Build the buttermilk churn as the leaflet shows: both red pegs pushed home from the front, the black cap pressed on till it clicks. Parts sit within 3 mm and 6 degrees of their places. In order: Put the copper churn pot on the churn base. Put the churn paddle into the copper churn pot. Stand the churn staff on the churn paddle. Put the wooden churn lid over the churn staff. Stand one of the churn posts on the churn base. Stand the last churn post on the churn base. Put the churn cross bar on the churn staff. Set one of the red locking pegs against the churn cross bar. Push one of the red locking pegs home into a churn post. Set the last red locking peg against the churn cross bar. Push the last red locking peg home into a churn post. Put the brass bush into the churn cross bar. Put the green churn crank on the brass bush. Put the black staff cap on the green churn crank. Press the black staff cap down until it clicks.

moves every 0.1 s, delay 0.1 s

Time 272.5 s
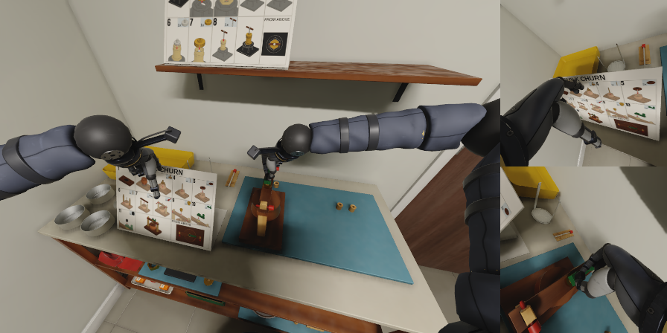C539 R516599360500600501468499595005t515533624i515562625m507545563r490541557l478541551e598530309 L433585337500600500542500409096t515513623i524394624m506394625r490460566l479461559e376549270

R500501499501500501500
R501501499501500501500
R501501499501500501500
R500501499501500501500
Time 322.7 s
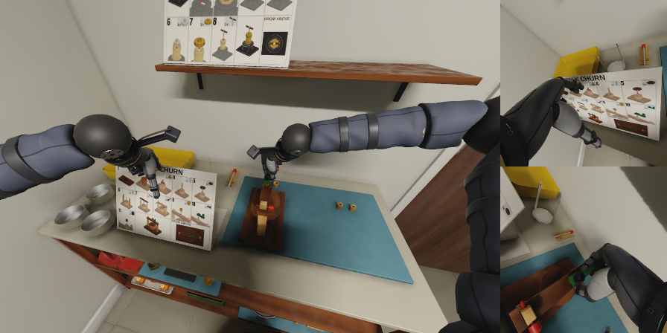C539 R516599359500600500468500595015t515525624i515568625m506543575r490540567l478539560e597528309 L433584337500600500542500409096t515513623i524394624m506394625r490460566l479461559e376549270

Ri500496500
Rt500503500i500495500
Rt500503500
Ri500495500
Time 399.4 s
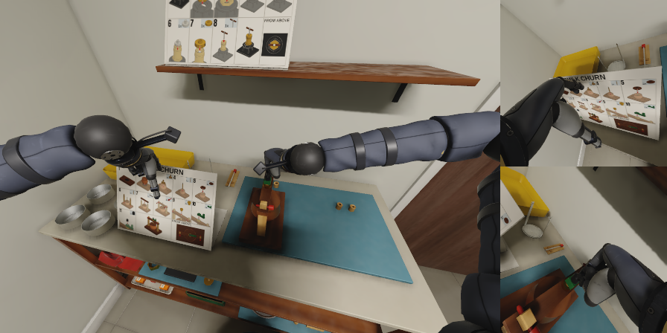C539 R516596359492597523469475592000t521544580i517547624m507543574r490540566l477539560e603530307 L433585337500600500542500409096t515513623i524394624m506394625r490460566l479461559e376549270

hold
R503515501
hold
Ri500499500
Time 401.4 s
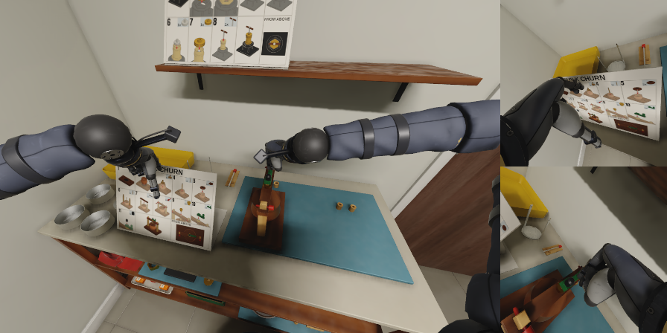C539 R517588358493597522469477592000t521544580i517548625m507543574r490540566l477539560e603525303 L433585337500600500542500409096t515513623i524394624m506394625r490460566l479461559e376549269

R500491500
hold
hold
hold
hold
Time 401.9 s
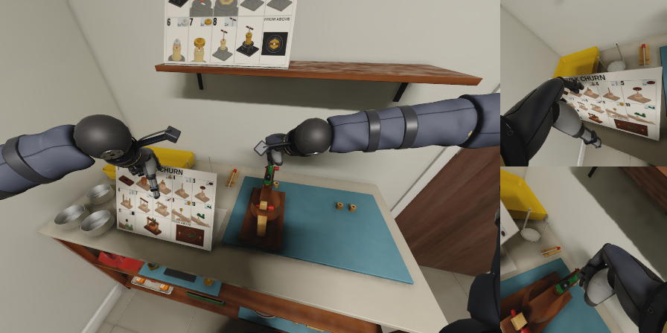C539 R517584358493597522469477592000t521544580i517548625m507543574r490540566l477539560e604524302 L433585337500600500542500409096t515513623i524394624m506394625r490460566l479461559e376549270

Rt500500503i500504501
Rt499497520i498519504
Rt496478539i497539503l501500500
Rt495455539i499544500
Rt496452522i500538495l501500500
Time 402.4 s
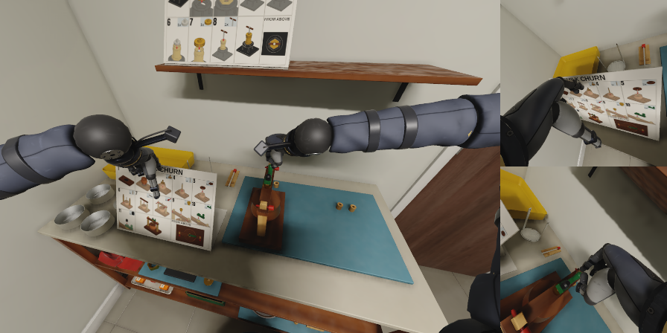C539 R517584358493597521469477592011t519534611i515576629m507543574r490540566l478539560e604524302 L433585337500600500542500409096t515513623i524394624m506394625r490460566l479461559e376549270

Rt498467505
Rt499483498
Rt499492498
hold
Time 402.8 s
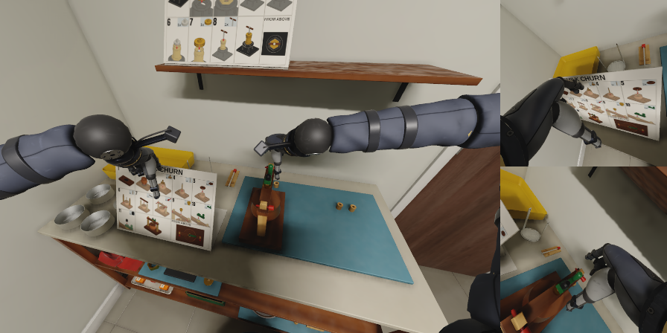C539 R517584358493597521469477592066t515491624i515602625m507543574r490540566l478539560e604524302 L433585337500600500542500409096t515513623i524394624m506394625r490460566l479461559e376549270

Rt500506501i500495501
Rt500515501i500488500
Rt500515501i500490500
Rt500511500i500494499
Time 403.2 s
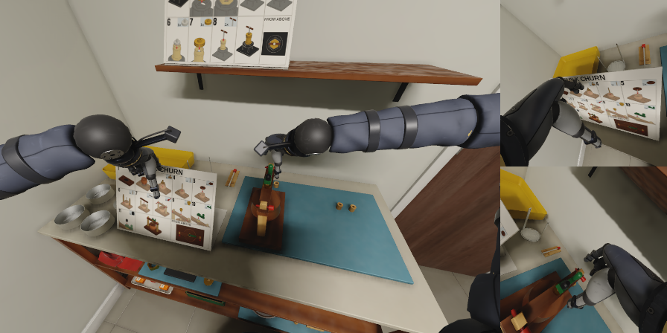C539 R517584358493597521469477592054t515499625i515592627m507543574r490540566l478539560e604524302 L433585337500600500542500409096t515513623i524394624m506394625r490460566l479461559e376549270

Rt500511500i500491500
Rt500512500i500489500
Rt500511500i500490500
Rt500510500i500490500
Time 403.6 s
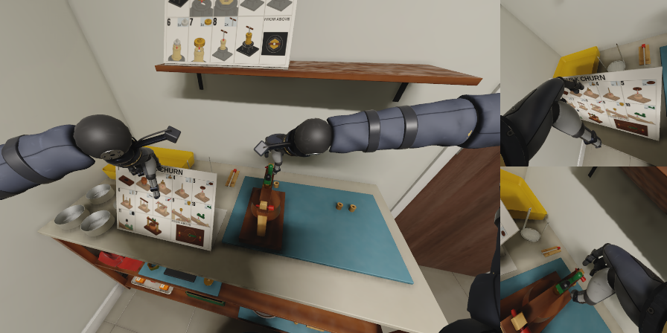C539 R517584358493597521469477592034t515513625i515581626m507543574r490540566l478539560e604524302 L433585337500600500542500409096t515513623i524394624m506394625r490460566l479461559e376549269

Rt500509500i500489500
Rt500507500i500494500
Rt500503500i500495500
Rt500500499i500496499
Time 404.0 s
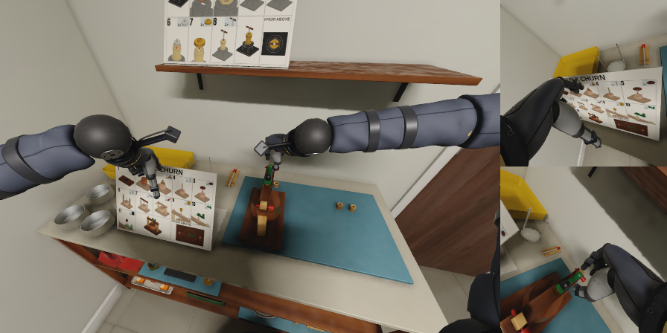C539 R517584358493597521469477592019t515523625i515571626m507543574r490540566l478539560e604524302 L433585337500600500542500409096t515513623i524394624m506394625r490460566l479461559e376549270

Rt500505498i500491498m500500499r500500499l501500499
Rt500501500i499500500m499500500r500501500l501500500
Ri500502501r500501500
Rt500499501m500500501r500500501
Ri500501500
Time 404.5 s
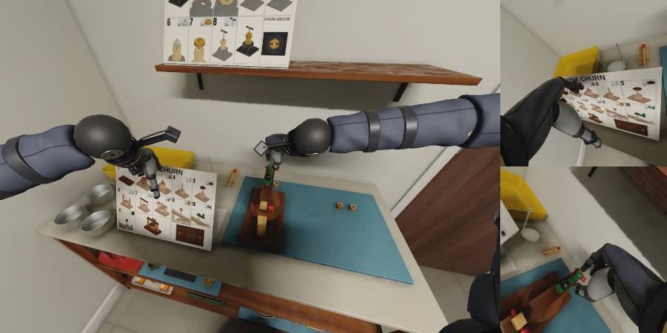C539 R517584358493597521469477592016t515525624i515568626m506543574r490541566l479539560e604524302 L433585337500600500542500409096t515513623i524394624m506394625r490460566l479461559e376549270

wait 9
R500500500499500500500
R500501501498500499500
R499502501497500499500
R499502501497500499500
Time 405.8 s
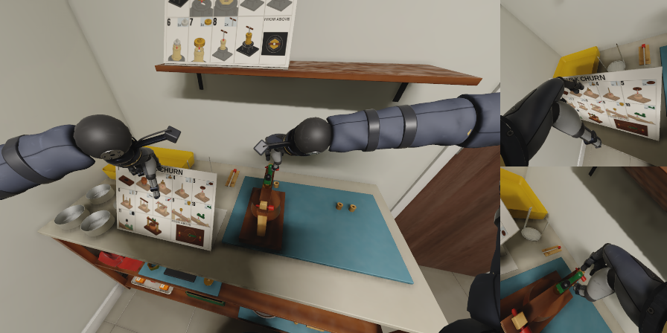C539 R517584358493598520469479593016t515525624i515568625m507543575r490540567l479539560e603524302 L433585337500600500542500409096t515513623i524394624m506394625r490460566l479461559e376549270

R500502501497500499500e495495501
R500503501496500499500
R499502501496500499500
R499502501497500499500
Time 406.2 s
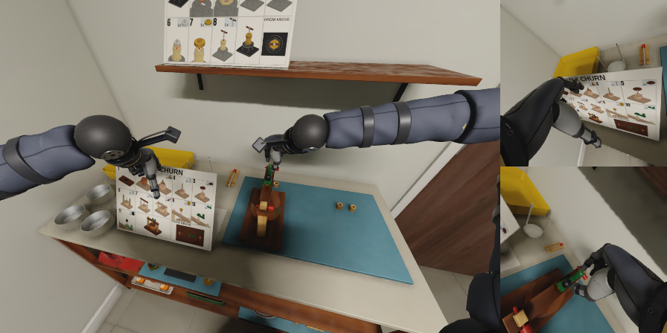C539 R517585359495599516469483593016t515525624i515568625m507543575r490540567l479539560e602522303 L433585337500600500542500409096t515513623i524394624m506394625r490460566l479461559e376549269

R500502502497500498500
R500503501496500498500
R499503501496500499500
R499502501497500499500
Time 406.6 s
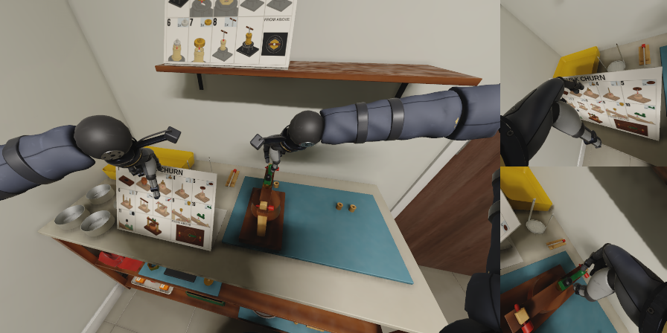C539 R516587359497600509468490594016t515525624i515568625m507543575r490540567l479539560e600522304 L433585337500600500542500409096t515513623i524394624m506394625r490460566l479461559e376549269

R500503501497500499500
R500503501496500499500
R500503501496500499500
R499503501497500499500
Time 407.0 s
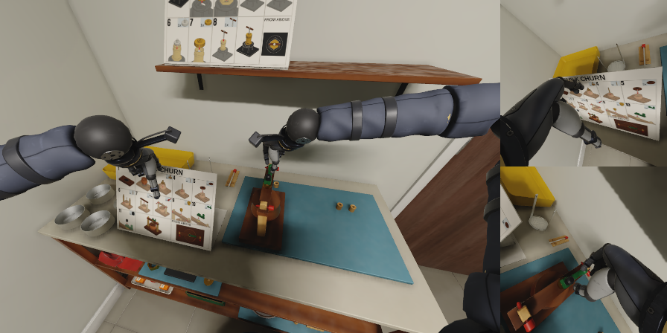C539 R516588359499600504468496595016t515525624i515568625m507543575r490540567l479539560e598522305 L433585337500600500542500409096t515513623i524394624m506394625r490460566l479461559e376549270

R499504501498500499500
R500508500
R500512500499500500500
R500515500
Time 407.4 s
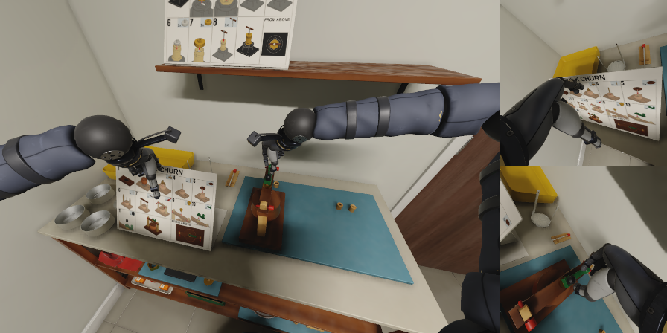C539 R516590360500600501468500595016t515525624i515568625m507543575r490540567l479539560e597522306 L433585337500600500542500409096t515513623i524394624m506394625r490460566l479461559e376549269

R501515500
R500515500e498503503
R500513500
R500507500
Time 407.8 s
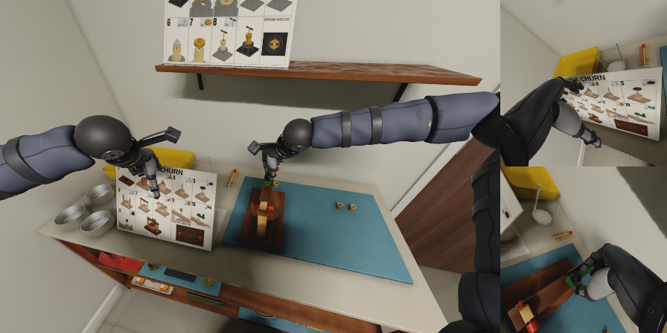C539 R516597360500600500468500595016t515525624i515568625m507543575r490540567l479539560e596525308 L433585337500600500542500409096t515513623i524394624m506394625r490460566l479461559e376549269

hold
hold
Rt500501500i500499500
Rt500505500i500495500
Rt500505500i500495500
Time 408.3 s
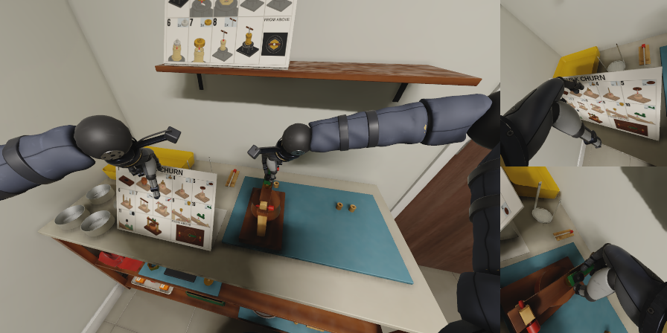C539 R516599360500600500468500595015t515525624i515568625m507543575r490540567l479539560e596525308 L433585337500600500542500409096t515513623i524394624m506394625r490460566l479461559e376549270

Rt500505500i500495500
Rt500504500i500494500
Rt500504500i501494500
Rt500503499i500497499r500500499
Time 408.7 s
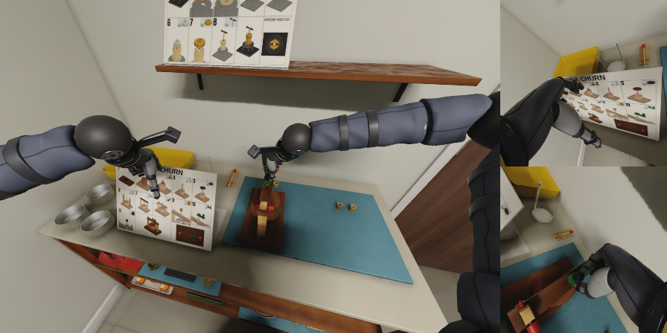C539 R516599360500600500468500595007t515530625i515562626m507543575r490540567l479539560e596525308 L433585337500600500542500409096t515513623i524394624m506394625r490460566l479461559e376549270

Rt500508497i501493497m500500498r500500498l500500499
Rt501512496i502489496m500500497r500500497l500500497
Rt501513496i502488496m500500497r500500497l501500497
Ri502488496m500500497r500500497
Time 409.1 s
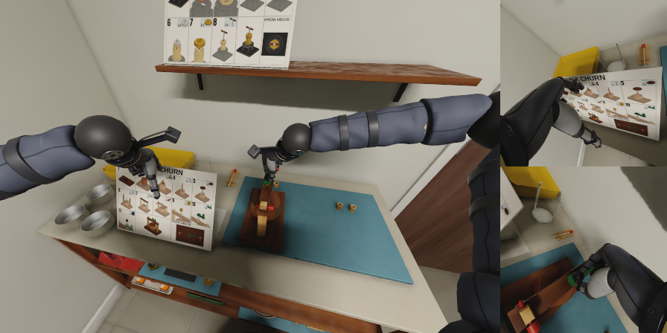C539 R516599360500600500468500595006t515532624i516561625m507544572r490540564l479539558e596525308 L433585337500600500542500409096t515513623i524394624m506394625r490460566l479461559e376549269

Rm500500497r500500497l501501497
R500499499t502513496i502487496m500500497r500500497
Rm500500497r500500497l500500498
Rt502514496m500500497r500501497l500500498
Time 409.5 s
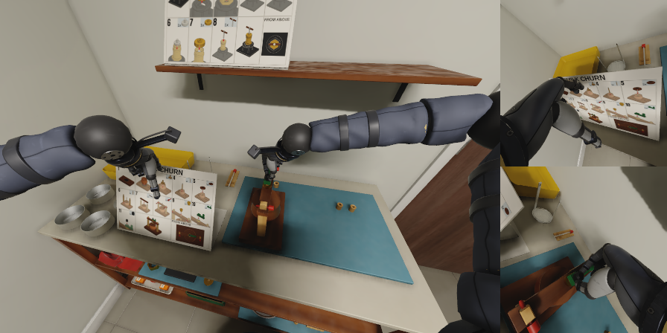C539 R516599360500600500468500595005t515532624i516561625m507544569r490540561l479540554e596525308 L433585337500600500542500409096t515513623i524394624m506394625r490460566l479461559e376549269

Rt501514496m500500497l500500498
Ri502486495m500500497r500501498l500501498
Rm500500497r500501498
R501501500t501515496i502485495l500501499
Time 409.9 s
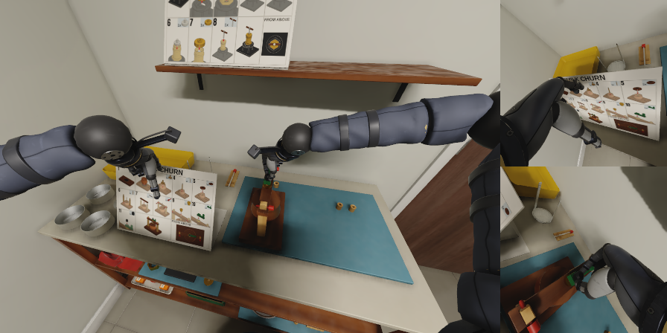C539 R516599360500600500468500595005t515532624i515561625m507544565r490541558l479540552e596525308 L433585337500600500542500409096t515513623i524394624m506394625r490460566l479461559e376549269

R501502500m500501498r499501499l500501499
R501503499t502516495r499501499
Ri503484494
R501501500r500501499
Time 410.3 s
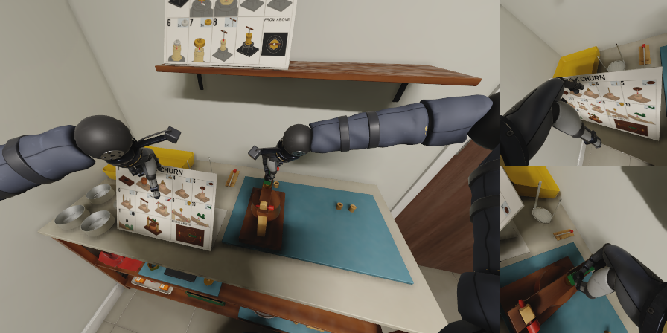C539 R516599360500600500468500595005t515532624i515561625m507545563r490542556l478541551e597526308 L433585337500600500542500409096t515513623i524394624m506394625r490460566l479461559e376549270

hold
hold
Rt501510497i502490497
Rt500502499i500498499
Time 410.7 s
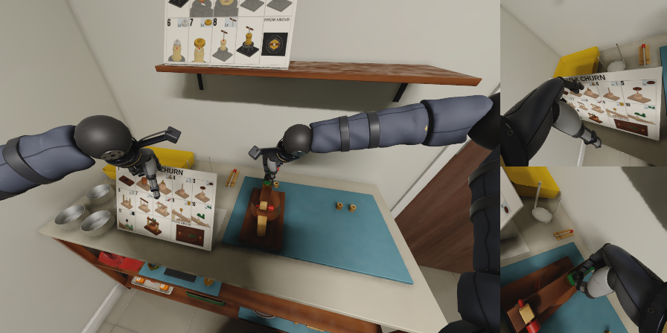C539 R517599360500600500468500595005t516532624i516560625m507545563r490543556l478541551e597526308 L433585337500600500542500409096t515513623i524394624m506394625r490460566l479461559e376549270

Rt500499500i500501500
Rt500498500i499502500
Rt500497500i499503500
Rt500495500i500505500m500500501r500499501l500500501
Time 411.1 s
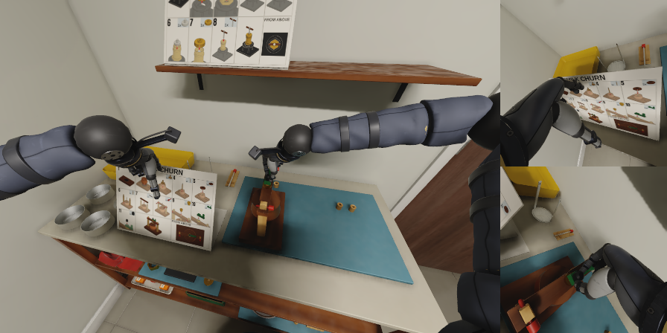C539 R517600360500600500468500595009t515530624i516563625m507545563r490543556l478541551e597526308 L433585337500600500542500409096t515513623i524394624m506394625r490460566l479461559e376549270

Ri500505500m500499505r500498504l500500503
Rt500497500i500504500m500499506r500499504l500499503
Rm499500506r500499507l501498505
Rm499500506l500499503
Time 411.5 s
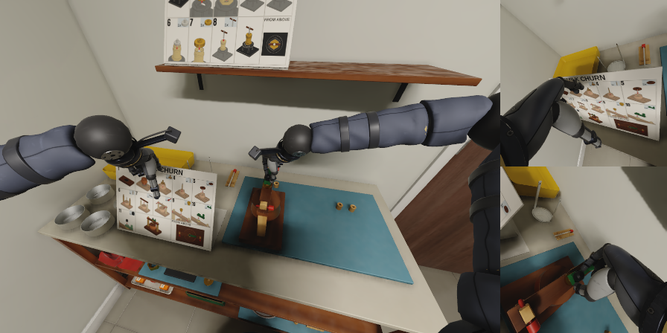C539 R517600360500600500468500595015t515526624i515568625m507544568r490541560l478541554e597526308 L433585337500600500542500409096t515513623i524394624m506394625r490460566l479461559e376549270

Rm500500502r500499504l500500503
Rm500500502r500500502l500500502
Rm500500502r500500502
hold
R500497500m500500502l501500501
R500490500
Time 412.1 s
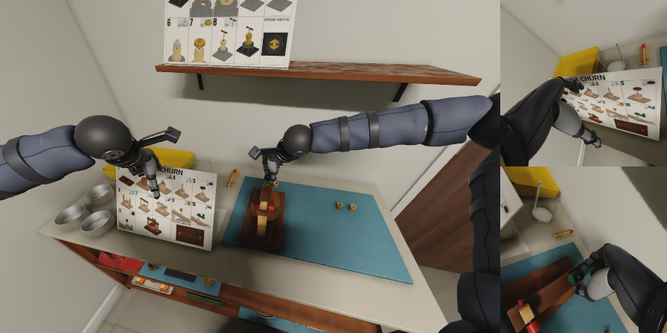C539 R517600360500600500468500595016t515525624i515569625m506544573r490540566l478540558e597526308 L433585337500600500542500409096t515513623i524394624m506394625r490460566l479461559e376549270

R500484499502500501500
R500486498505500502500l500499501
R501491497508500502500
R502495496511500503500
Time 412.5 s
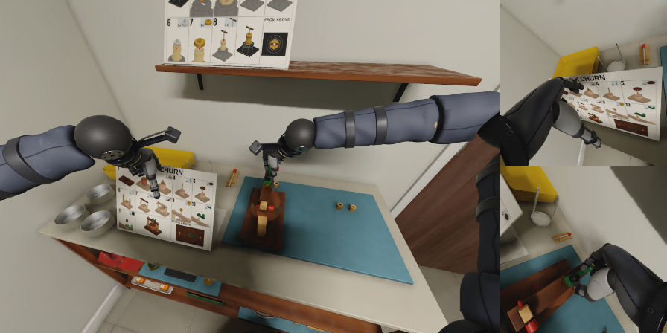C539 R516594359498600503468496595016t515525624i515569625m506543574r490540566l479539559e598525307 L433585337500600500542500409096t515513623i524394624m506394625r490460566l479461559e376549270

R501497496511500503500
R501498496509500503500e506503496
R500498498506500502500
R499498499503500501500
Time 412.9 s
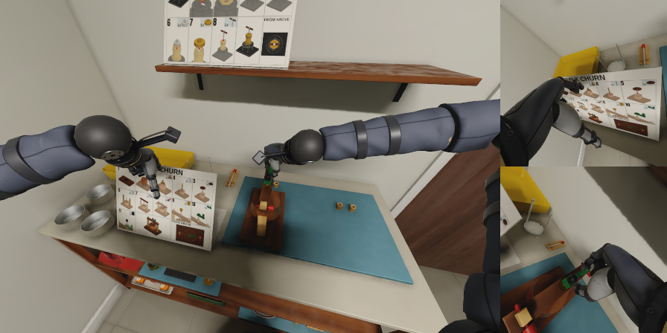C539 R517593359495598517469482593016t515525624i515569625m506543574r490540566l478539560e602526305 L433585337500600500542500409096t515513623i524394624m506394625r490460566l479461559e376549269

hold
hold
hold
Rt508503501i500504501m500500502
Rt533519495i499528499m499504522r500497508l500500502
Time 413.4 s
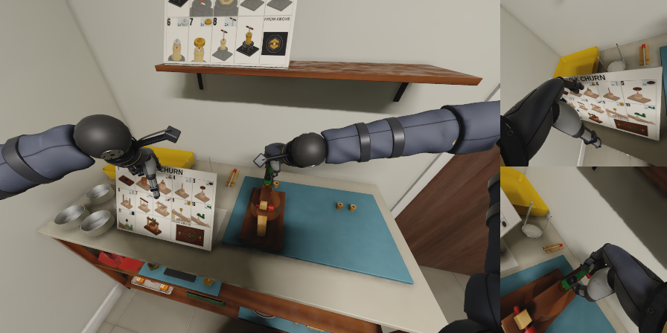C539 R517592358493598521469478592016t515525624i515569625m506543574r490540566l478539560e603526304 L433585337500600500542500409096t515513623i524394624m506394625r490460566l479461559e376549269

Rt549538482i503550490m497539549r498515541l499502520
Rt542554465i509561475m495592536r492563552l491530543
Rt512558456i511545474m499599506r493597526l484568533
Rt489545465i508523482m502565482r495583494l482579503
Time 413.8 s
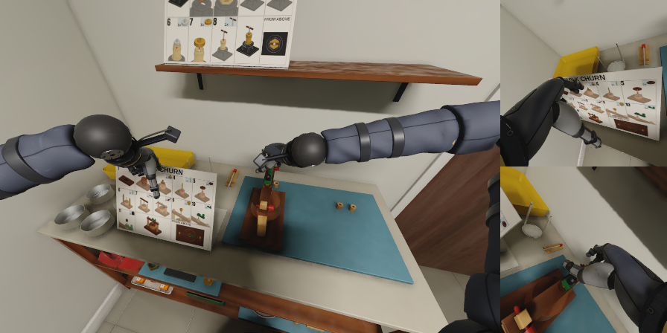C539 R517592358493598521469478593026t566560608i518619616m503584625r488556610l478542584e603526304 L433585337500600500542500409096t515513623i524394624m506394625r490460566l479461559e376549270

Rt492520483i504508492l487553483
Rt494505497i499497504m501502498r500511491
Rt498490509i493472522m499469516r501487508l499501499
Rt491476514i490439530m499424512r503441515l504471516
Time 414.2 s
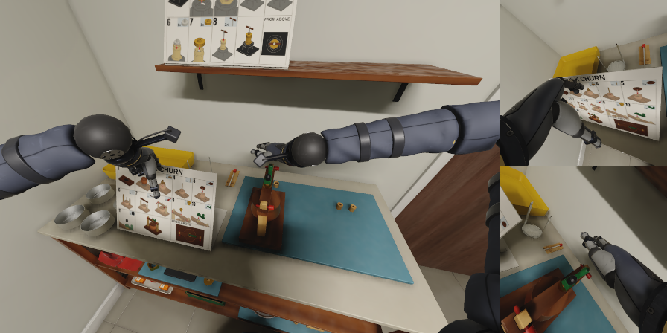C539 R517592358493598521469478592028t561601575i526642598m504648608r483638605l459620589e603526304 L433585337500600500542500409096t515513623i524394624m506394625r490460566l479461559e376549270

Rt480463511i493424520m501405473r506409486l513432507
Rt469456498i498435504m503433455r506424453l518425474
Rt474467492i501465496m502474461r504464449l512452457
Rt482480493l508486470
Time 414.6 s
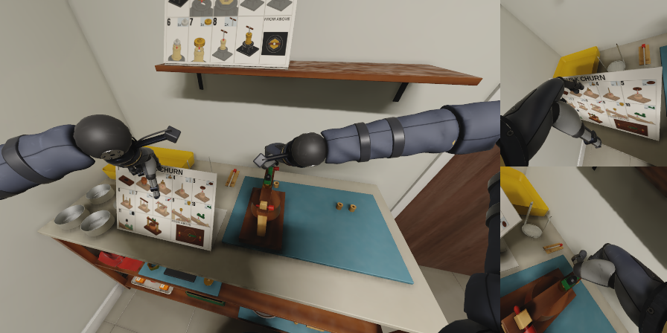C539 R517592358493598521469478592000t539566588i516561628m505548593r489547594l470552594e603526304 L433585337500600500542500409096t515513623i524394624m506394625r490460566l479461559e376549269

Rt493493497i500497499m500498493l503499490
Rt497499497i500499500m500500495l501500495
R500502500t499499498m500500497
R500505500i500499500
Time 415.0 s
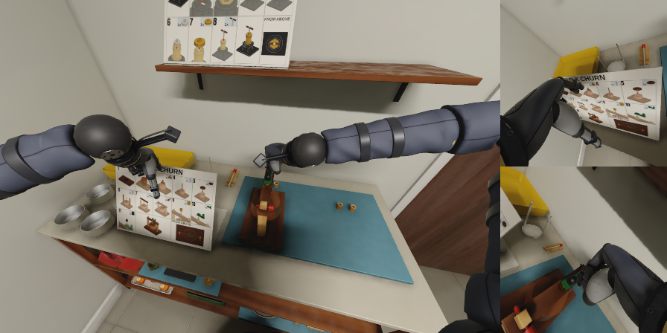C539 R517592358493598521469478592000t523545583i517548625m506543576r490540566l478538562e603526304 L433585337500600500542500409096t515513623i524394624m506394625r490460566l479461559e376549269

R500506501t498500498i500499500
R500506501
R500507500
R500507500
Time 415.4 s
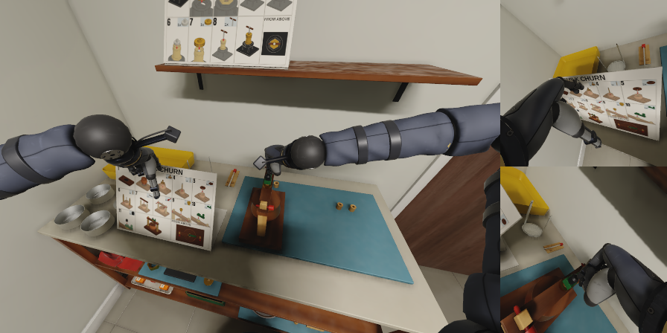C539 R517594359493598521469478592000t521544580i517547624m506544575r490540566l478538560e602527305 L433585337500600500542500409096t515513623i524394624m506394625r490460566l479461559e376549269

R500507499
R500509499
R501512499
R502515499
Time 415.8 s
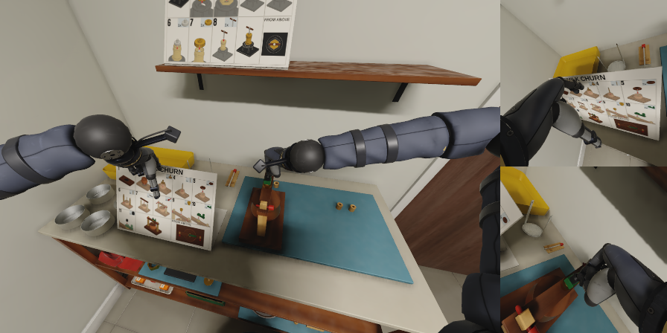C539 R516596359493597522469477592000t521544580i517548624m506544575r490540566l478538560e602529306 L433584337500600500542500409096t515513623i524394624m506394625r490460566l479461559e376549270

R502516499
hold
hold
hold
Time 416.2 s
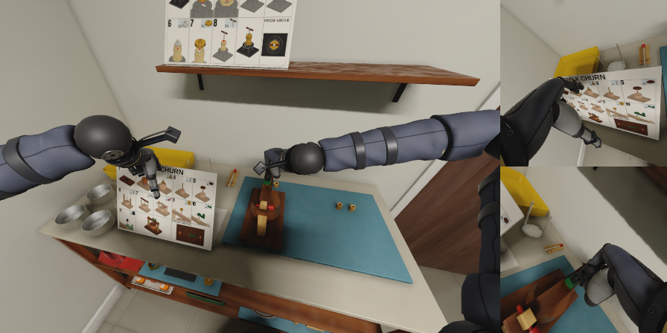C539 R516596359492597523469475592000t521544580i517549625m506544575r490540566l478538560e603530307 L433584337500600500542500409096t515513623i524394624m506394625r490460566l479461559e376549270

R502510501
R502505501
R502499501i500498499e499494498
R502495500e499492497
R500490500i500498499
